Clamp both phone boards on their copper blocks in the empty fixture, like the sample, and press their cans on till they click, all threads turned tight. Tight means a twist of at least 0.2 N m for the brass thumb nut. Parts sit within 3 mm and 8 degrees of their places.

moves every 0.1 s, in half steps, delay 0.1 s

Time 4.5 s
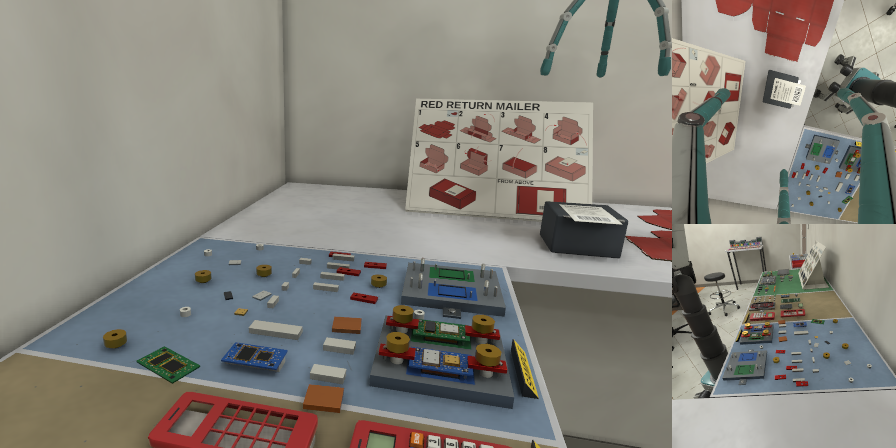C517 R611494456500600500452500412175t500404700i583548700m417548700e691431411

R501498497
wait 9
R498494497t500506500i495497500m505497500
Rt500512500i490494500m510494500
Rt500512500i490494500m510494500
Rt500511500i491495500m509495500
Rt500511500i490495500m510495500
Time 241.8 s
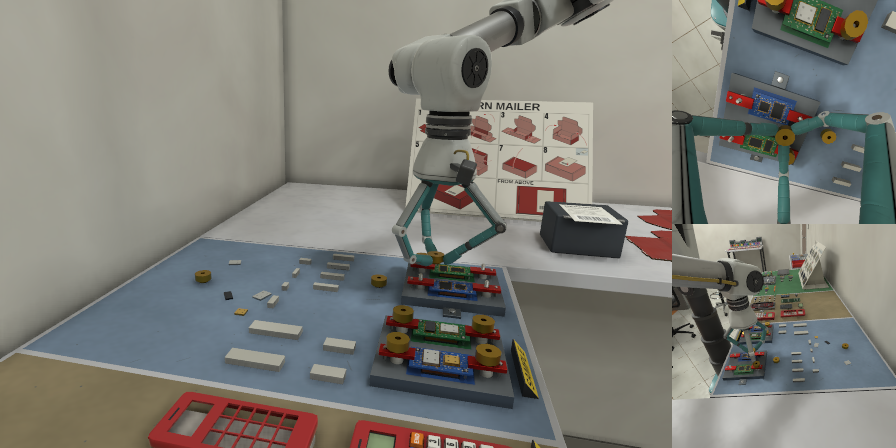C517 R540569407500600500405500531019t500485666i514509666m486508667e602458457

R595500532500434500500
R578500527500446500500
R555502518500462498500
R533504509500478498500
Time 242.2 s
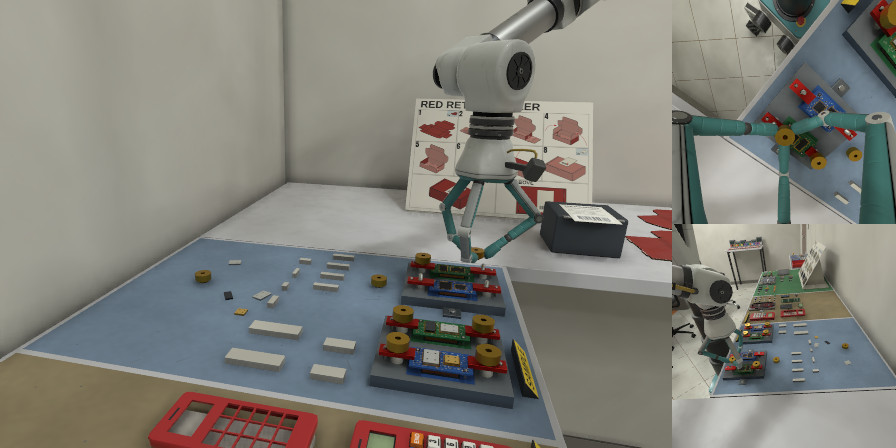C517 R554569412500600500400500498019t500485666i515508666m486508667e614448457

hold
R504502499
hold
hold
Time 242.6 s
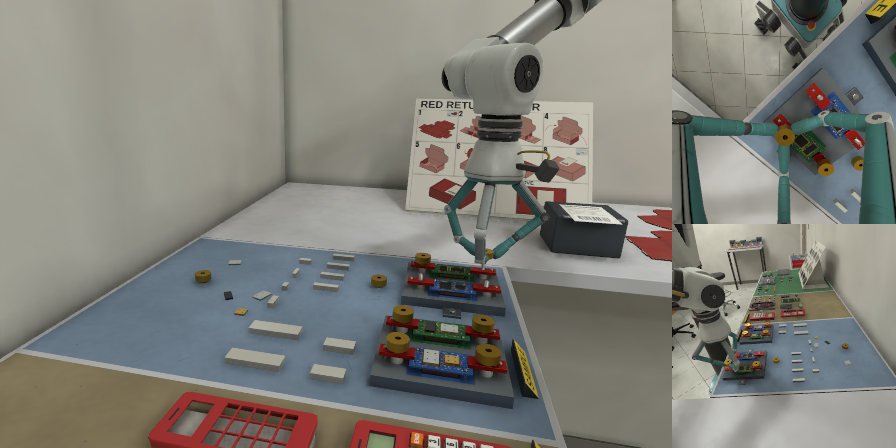C517 R556570413501600499400501493019t500485666i515508666m486508667e614448457

hold
hold
hold
R502498498502500502500
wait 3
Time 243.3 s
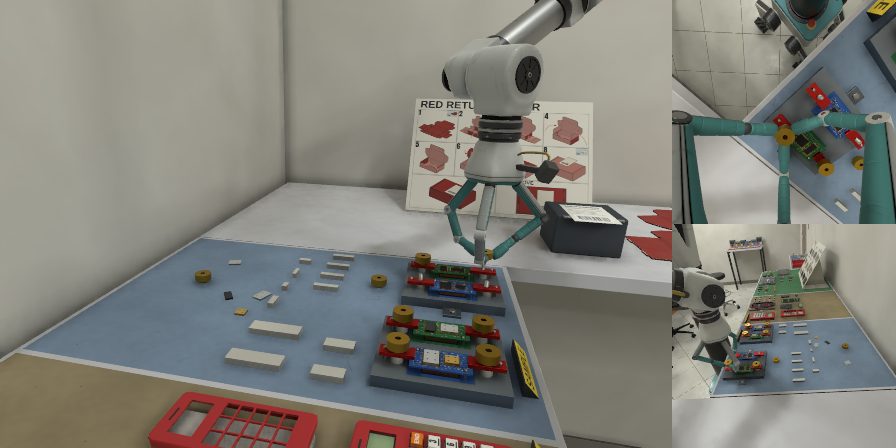C517 R556570413500600500400500493019t500485666i515508666m486508667e614448457

R501500496
R501502496500498500500
R501506496
R501508496
R501512496
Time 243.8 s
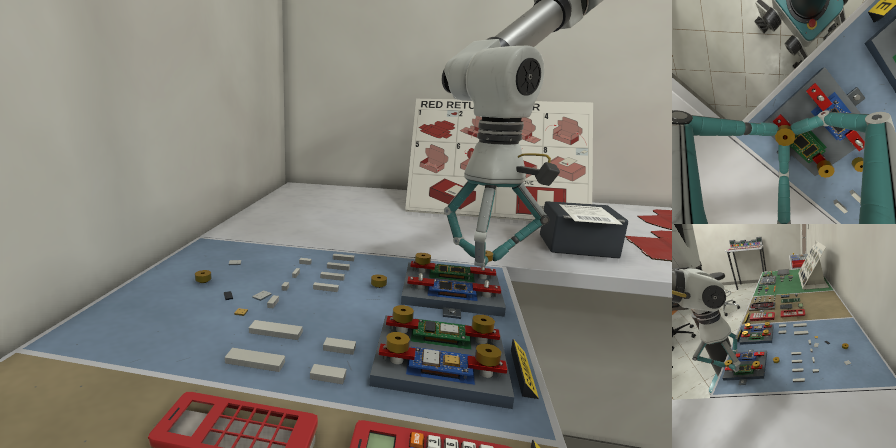C517 R556571413500600500400500493019t500485666i515508666m486508667e614448457

R502512498
R502508498
R502504498
hold
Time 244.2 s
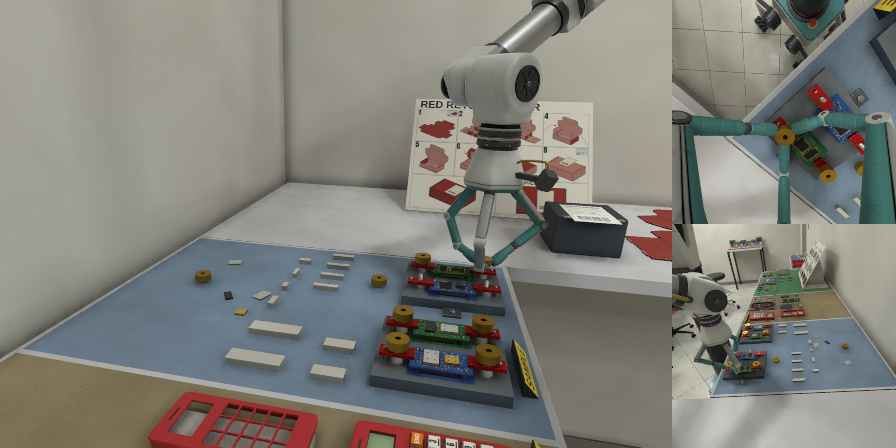C517 R556573412500600500400500493019t500485666i515508666m487508667e613449457

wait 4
R502500498t500502500i494497497m503498499
hold
hold
R502500498500522500500t500503498m505498498
R502500498500548500500t500504498i493497496
R503500497500584500500t500505498m506497497
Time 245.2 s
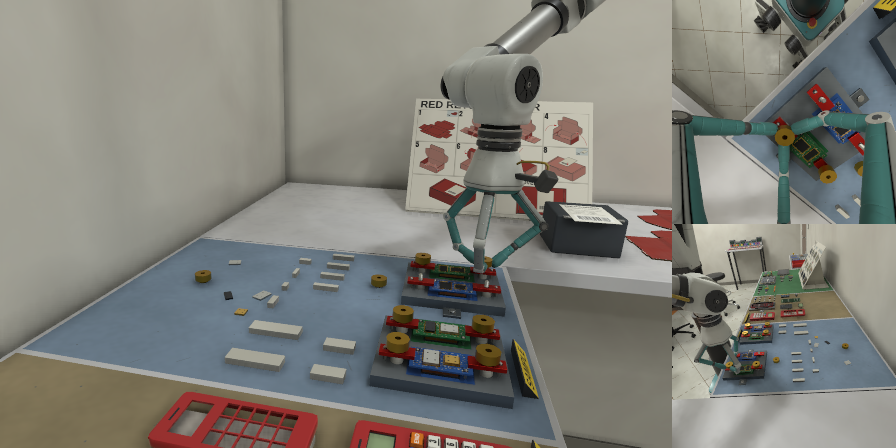C517 R556573412500600500400500495019t500485667i515508666m486508667e613450457

R503500497500610500500
R501498496500626500500i492496496
R501498496500632500500
R501498496500636500500
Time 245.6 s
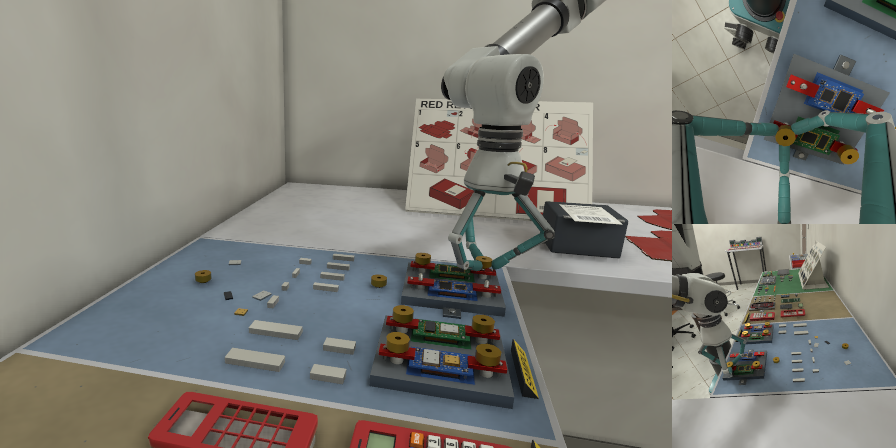C517 R556573412500600500412500547019t500485666i515509666m487508666e613449457

R501500496500636500500
R501500496500636500500
R502500498500634500500
R502498498500634500500
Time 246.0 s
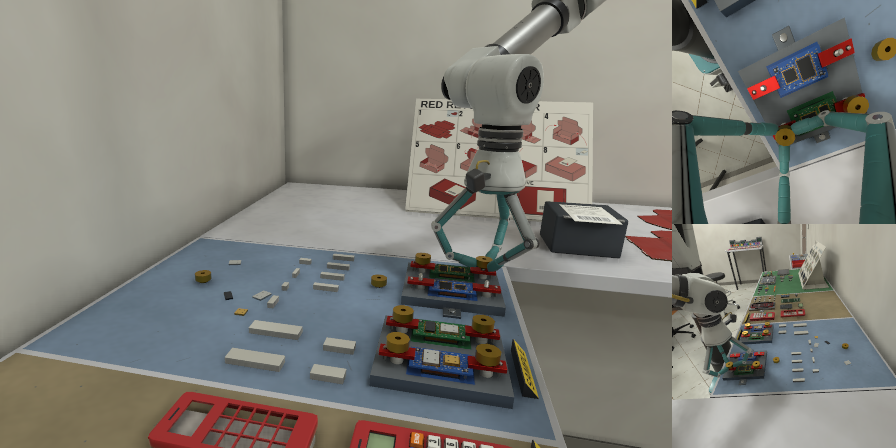C517 R556573412500600500479500598019t500485667i515508666m487508666e613450457

R502498498500634500500
R500500498500634500500
R500500498500636500500
R500500498500636500500
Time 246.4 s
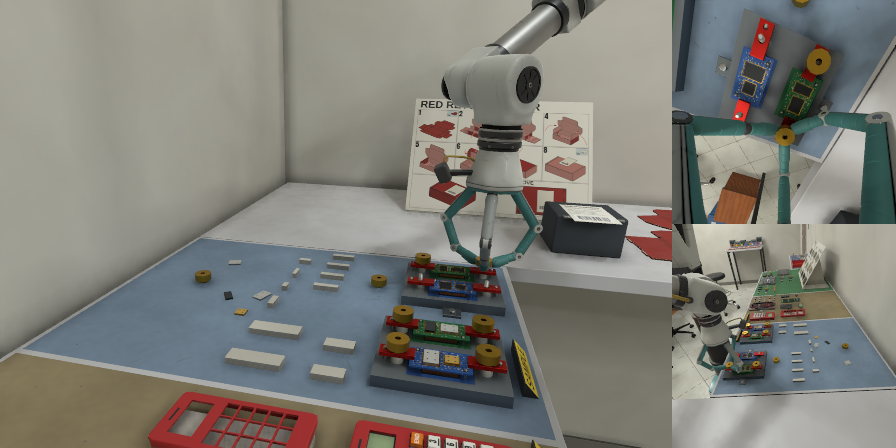C517 R555573412500600500544500590019t500485667i515508666m487508666e613449457

R502500498500636500500t500504498i492497497m505497498
R502500498500634498500
R502498498500634498500
R502498498500634498500
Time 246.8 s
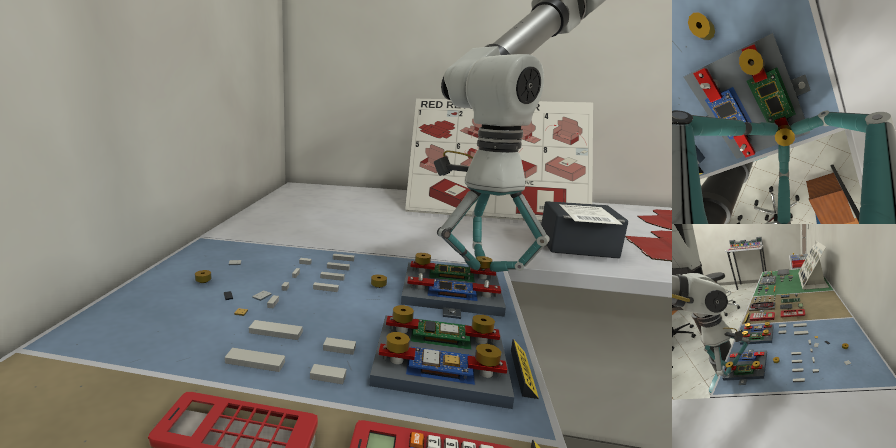C517 R555573412500600500597500524019t500485667i514508666m486508666e613450457

R502500498502636500500
R502500498502636500500
R502500498502634500500
R502500498500634500500
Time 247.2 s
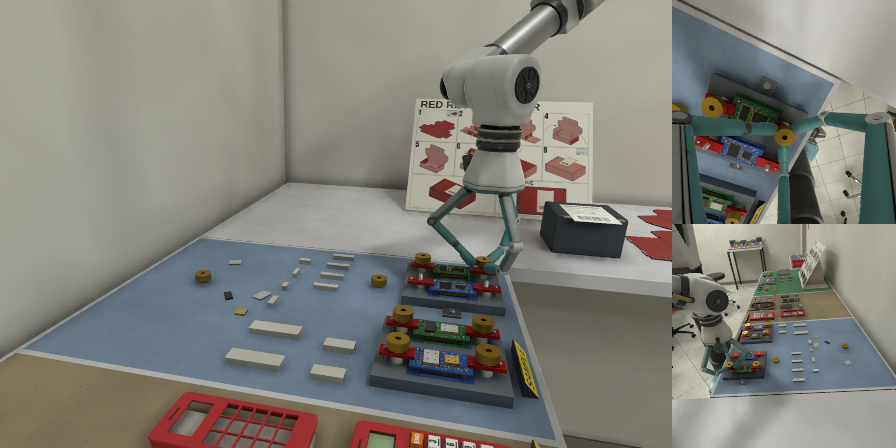C517 R555573412500600500586500450019t500485667i514508666m486508667e612450457

R502500500500634500500
R502500500500636500500
R502500498500636500500
R502498498500636500500
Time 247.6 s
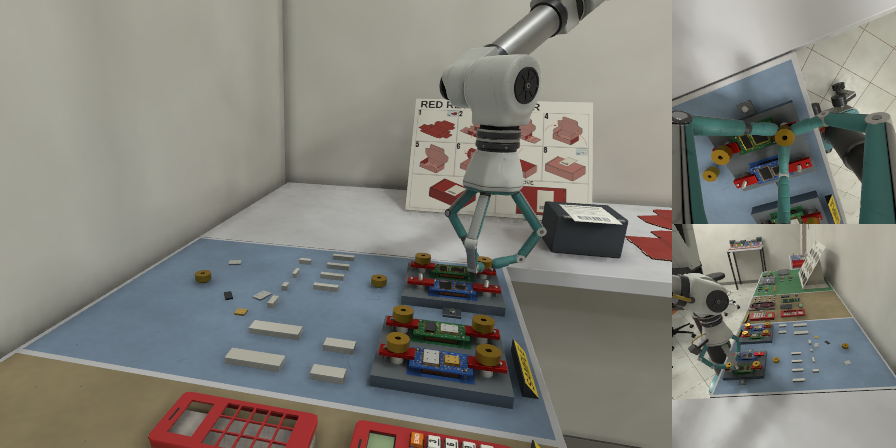C517 R555574412500600500527500404019t500485667i514509666m486508667e612450457

R502498498500632500500
R502500498500624500500
R502500498500610500500
R502500498500576500500
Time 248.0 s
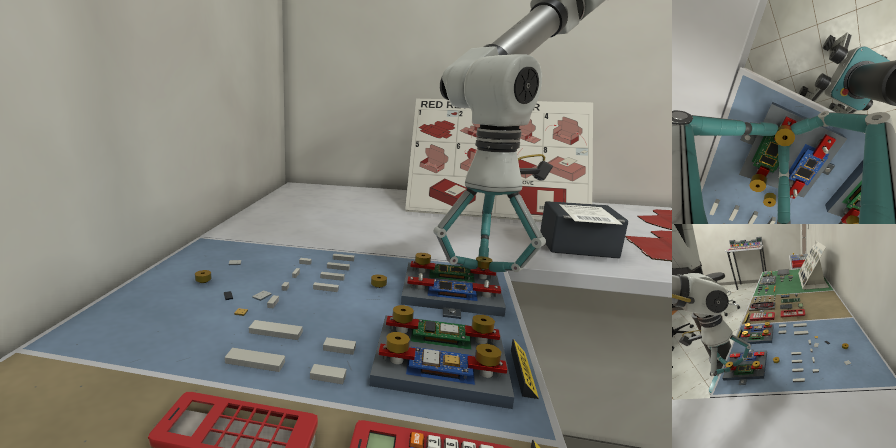C517 R555573412500600500463500407019t500485667i514509666m486508667e612450457

R502498498500542500500
hold
hold
hold
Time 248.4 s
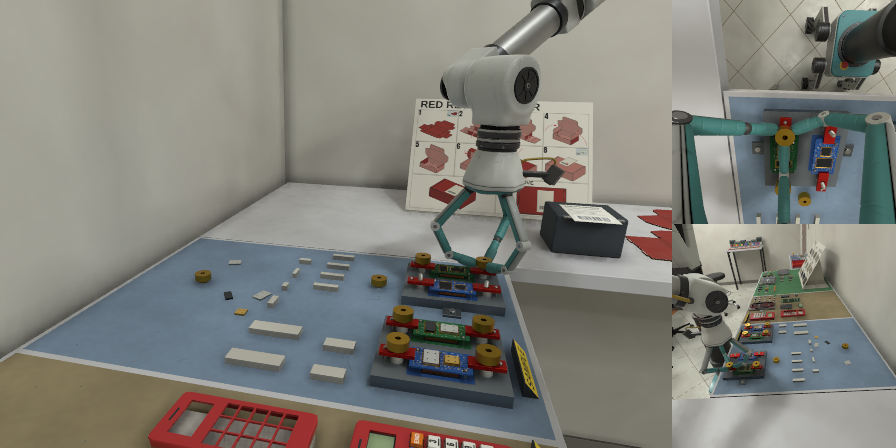C517 R555573413500600500434500425019t500485667i514509666m486508667e612450457

hold
R502500498500494500500t500502499i496498498m503498499
R502500498500482500500t500500499i499500500m501500500
R502498498500444500500t500499500i501500500m499500500
R501496496500404500500t500498500i501501500m499501500
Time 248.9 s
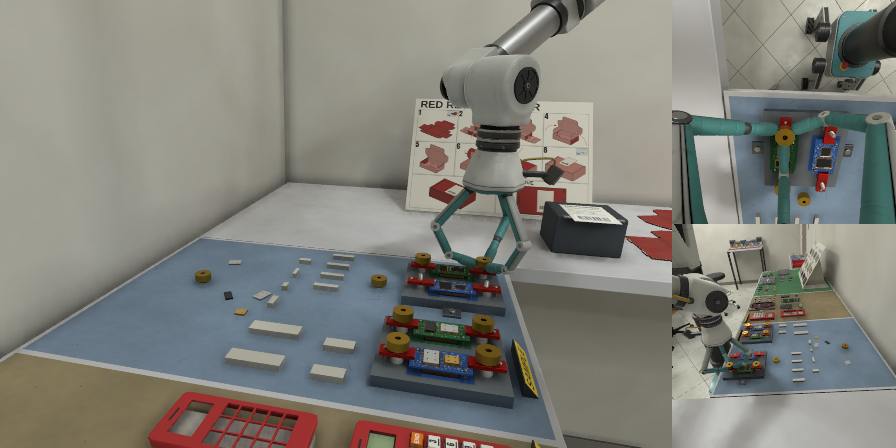C517 R555574413500600500436500423020t500485666i515509666m486508667e612450457

R501494496500372500500t500498500i502501500m498502500
R501492496500360500500t500497500i502501500m498502500
R501492496500356502500i503501500
R501494496500356502500t500498500i501500500
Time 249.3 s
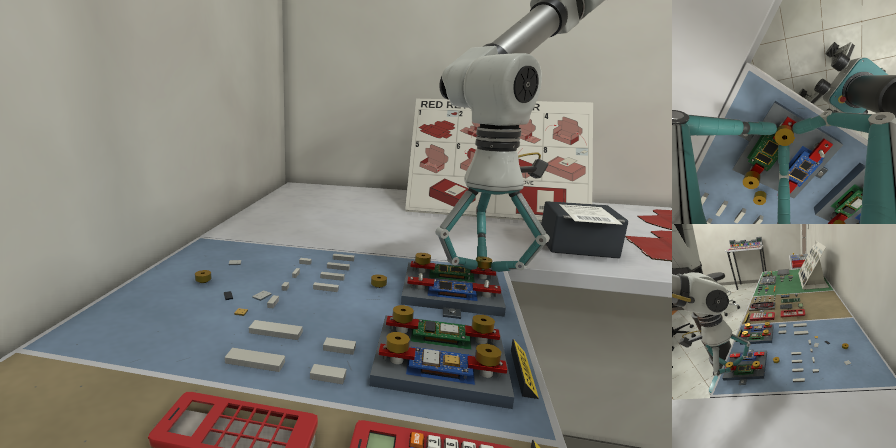C517 R555573412501600500493500400025t500482666i517511667m483509667e612450457

R501496496500354502500t500498500m499501500
R501498496500354500500t500498501
R502498498500354500500
R502498498500356500500i501500501
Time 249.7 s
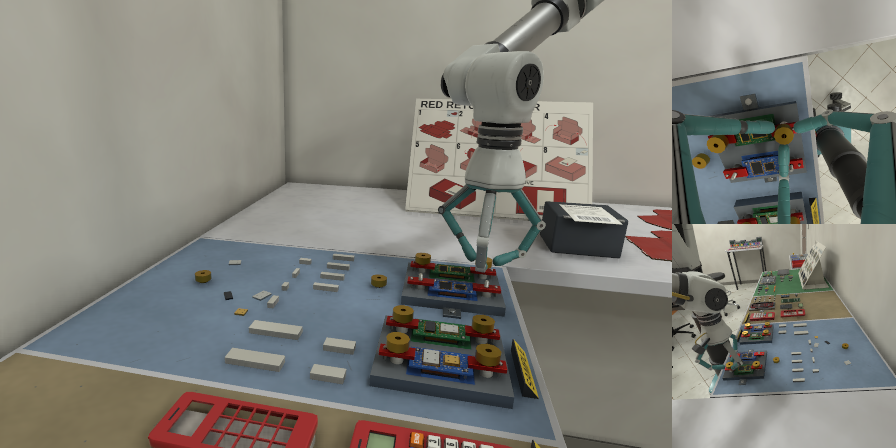C517 R555573412500600500569500427029t500479667i518511667m482510667e613449457

R502498498500356500500
R501498496500354502500
R501498496500354500500
R501498496500354500500
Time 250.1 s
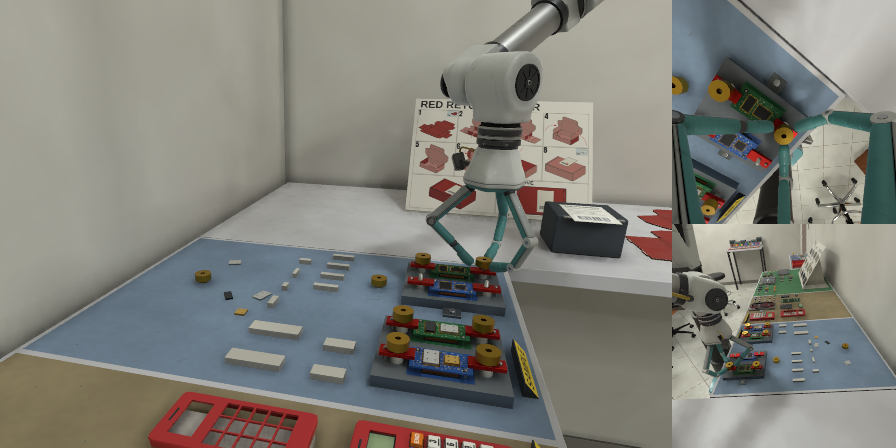C517 R555573412500600500600500501030t500479667i519511668m482511667e613449457

R502498498500356500500
R502498498500356500500
R502498498498356502500
R503498497498354500500
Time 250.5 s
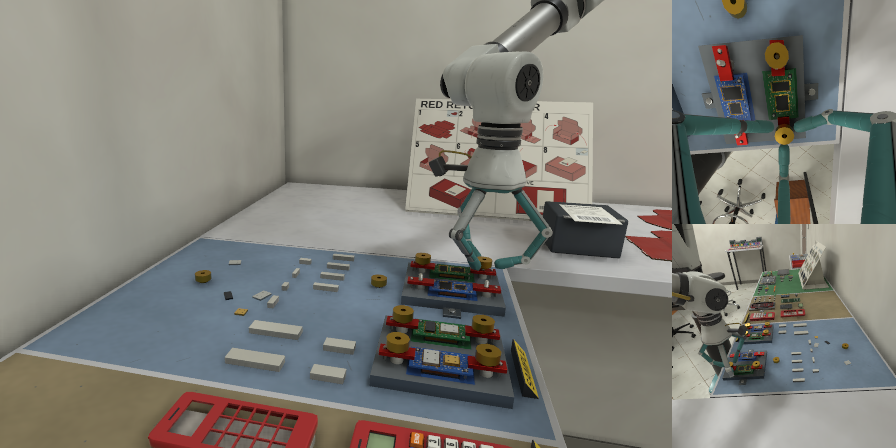C517 R555573412500600500567500575030t500479667i519511668m482511667e612449457

R503498497500354500500
R503498497500354500500
R502498498500354502500
R500498498500356502500
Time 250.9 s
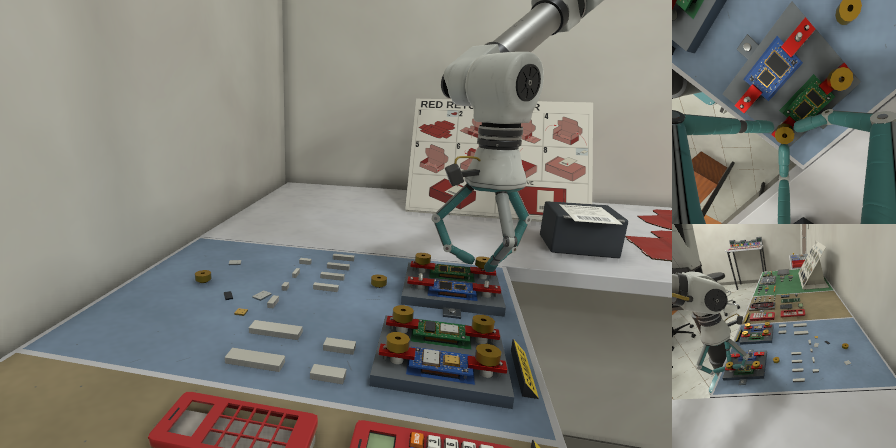C517 R556573412500600500490500599030t500479667i519511668m482511667e613449457

R502498498500356500500
R502498498500356500500
R502498498500354500500
R500498498500358500500t500503500i497499500m502499500
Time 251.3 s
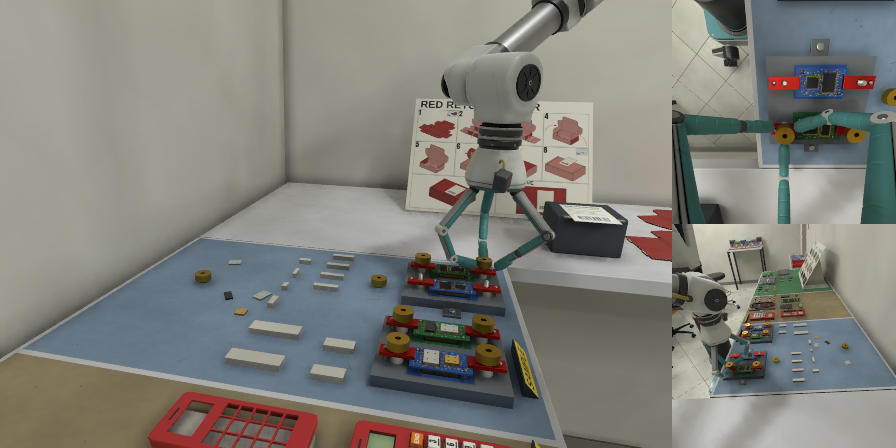C517 R556573412500600500420500560030t500479667i519511668m482511667e613449457

R502498498500382500500t500505500i496497500m504498500
R502498498500418500500t500505500i496497500
R502498498500472500500t500501500i499499500m501499500
R502498498500524500500t500503498i496498497m503498498
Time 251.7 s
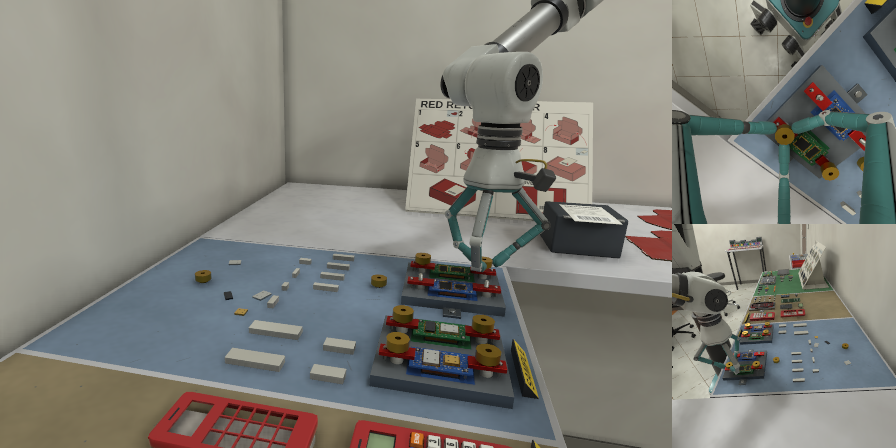C517 R556573412500600500400500494022t500483668i515509668m485509667e613449457

R502498498500572500500t500505497i493496496m506496497
R502498498500606500500
R502496498500626500500
R501496496500634500500
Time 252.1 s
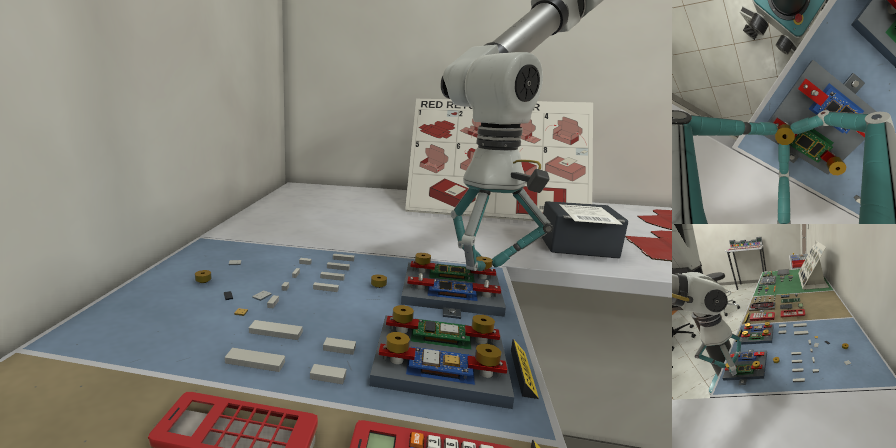C517 R556573412500600500402500521020t500484667i515508667m486508666e613449457

R501496496500638500500i493497497
R501496496500638500500t500505497i492497496m505497497
R501498496500638500500
R502498498500638500500m506497497
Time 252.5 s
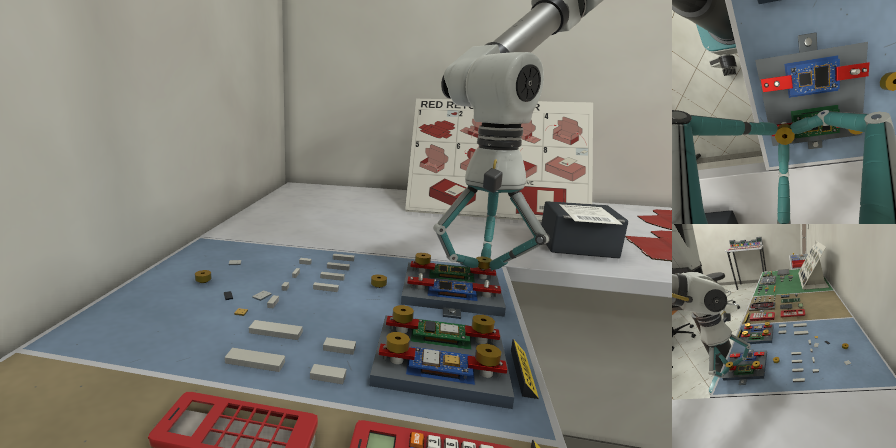C517 R556573412500600500445500583020t500484667i515508667m486508667e613449457

R502496498500638498500
R502496498500638498500
R502498498500636498500
R502498498502636500500
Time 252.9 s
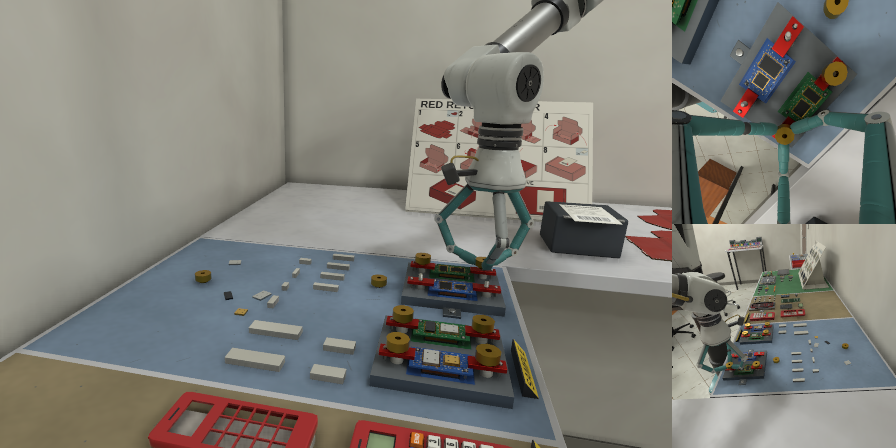C517 R555573412500600499530500595019t500484666i515508667m486508667e612449457

R502496498502638500500
R502496498500638500500
R502496498500638500500
R502496498500638500500
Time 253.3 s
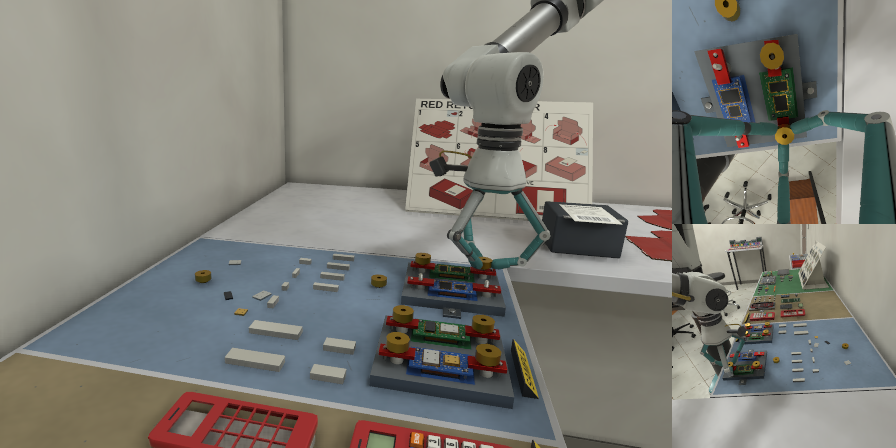C517 R555573412500600500583500555019t500484666i515508667m486508667e612449457

R502496498500638500500
R502498498500638500500
R502498500500636500500
R502496498500636500500
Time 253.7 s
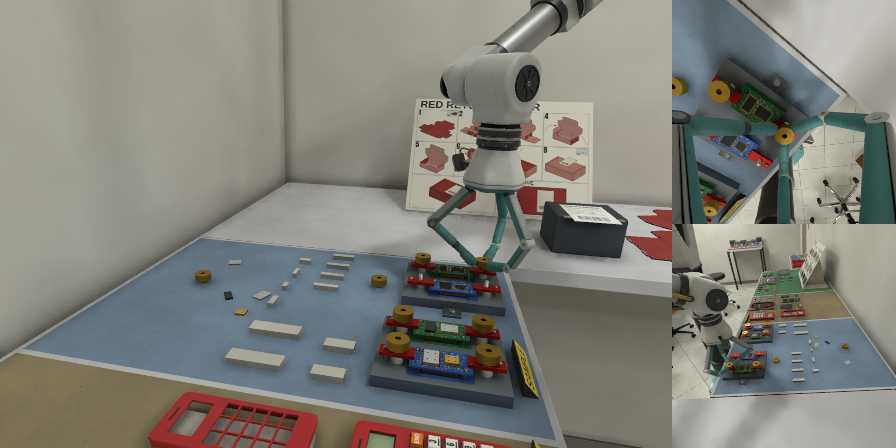C517 R555573412500600500598500480019t500484666i515508667m486508667e612449457

R502496498500636500500
R502496498500638500500
R502496498500638500500
R503496497500638500500
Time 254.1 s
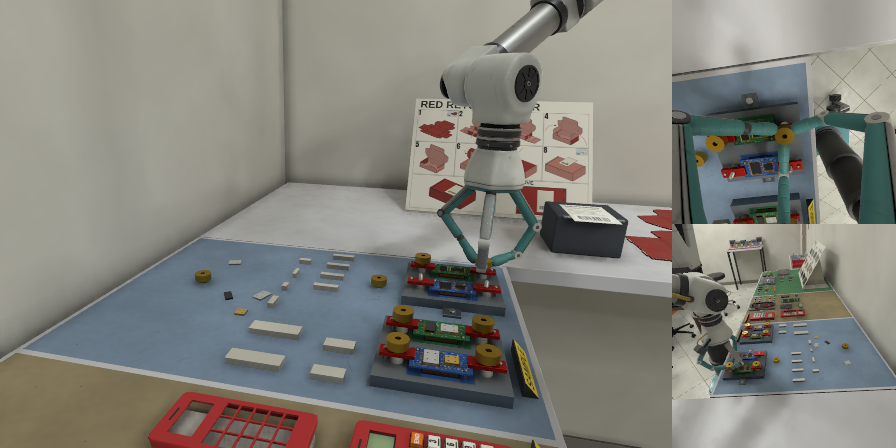C517 R555573412500600500556500417019t500484666i515508667m486508667e612449457

R503498497500638500500
R503498497500636498500
R502496498500626498500
R502496498500612498500
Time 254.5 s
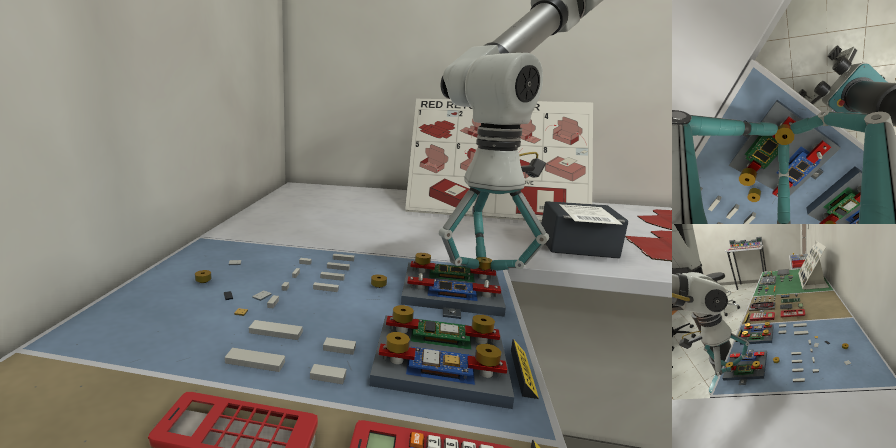C517 R555573412500600500471500404020t500484666i515508667m486508667e612449457

R502496498502576500500t500503499i494497497m506498497
Rt500502500i495498498m504498498
Rm504498497
R501498496500504500500
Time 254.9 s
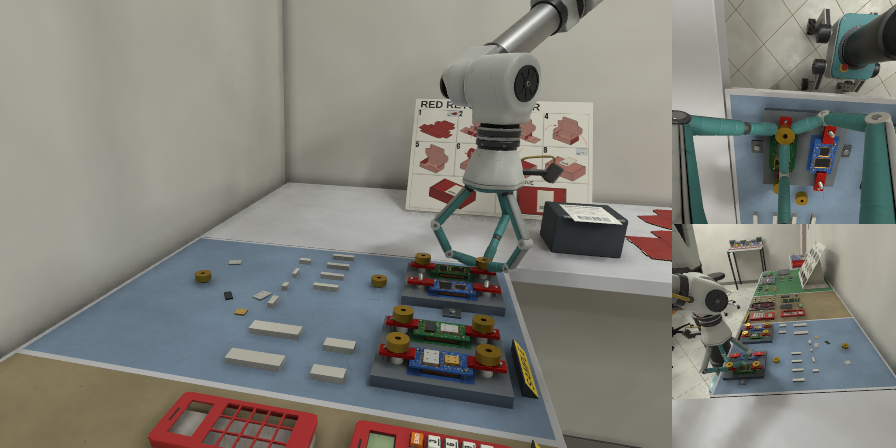C517 R555573413500600500436500423020t500484667i515508667m486508667e612449457

hold
hold
R502496498500494500500t500501499i497499499m502499499
R502496498500482500500t500501500i500500501m500500501
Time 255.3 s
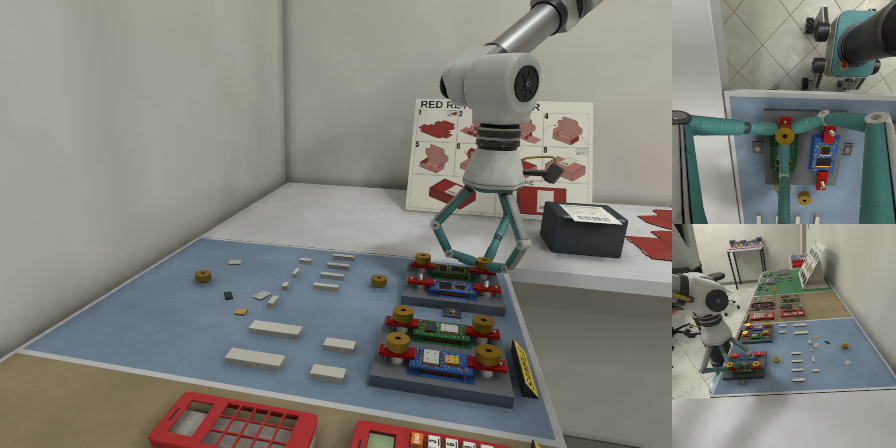C517 R555573412500600500434500424020t500484667i515508667m486508666e612449457

R501498496500444500500t500499500i501500500m499501500
R501498496500404500500t500498500i502501500m499501500
R501498496500374502500t500497500i502501499m498502499
R502498498500360502500t500497500i503501500m498502500
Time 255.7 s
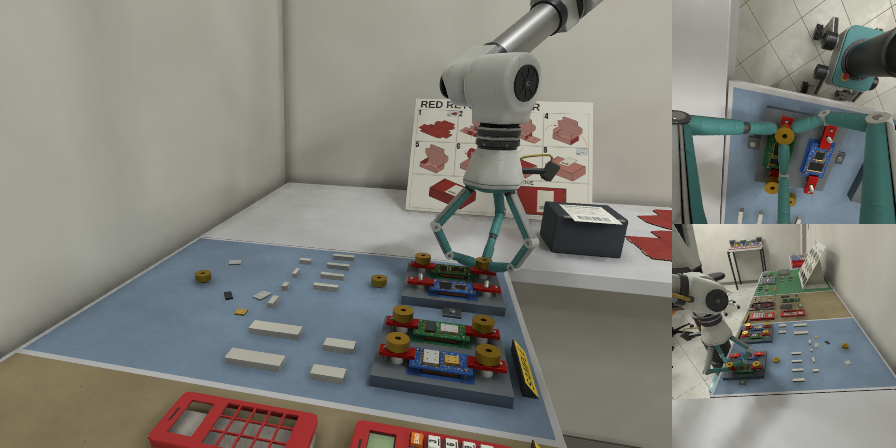C517 R555573412501600500456500410023t500483667i516509668m484509667e612449457

R502498498500356502500t500497500i502501500m498501500
R502498498500354500500i501501500
R499498496500354500500
R501498496500356500500m499500501
